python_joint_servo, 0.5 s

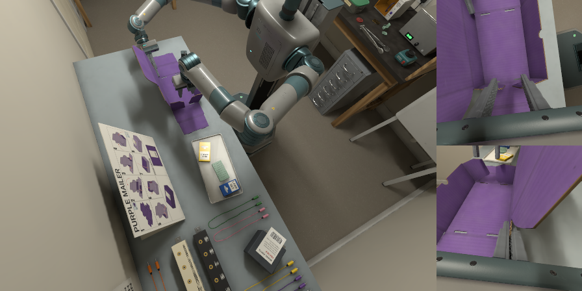R joints 71 62 -79 93 -46 59 -68, 608 -242 36, 4 83 -56, 99 -11 -8, 2. L joints 98 22 -89 105 -78 78 -14, 544 -22 107, -3 -25 -97, -99 11 1, 52. Torso joints 589. Base. Camera 815 545 960, -28 -27 -92, -85 52 11
right.servo_j([1.243, 1.074, -1.373, 1.628, -0.811, 1.034, -1.185])
right.gripper.move(0.002)
left.servo_j([1.715, 0.389, -1.558, 1.829, -1.363, 1.359, -0.240])
left.gripper.move(0.052)
torso.move(0.589)
base.move(0.000, 0.000, 0.000)

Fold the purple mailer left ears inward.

right.servo_j([1.237, 1.071, -1.381, 1.625, -0.827, 1.028, -1.188])
right.gripper.move(0.000)
left.servo_j([1.717, 0.424, -1.549, 1.827, -1.324, 1.392, -0.272])
left.gripper.move(0.072)
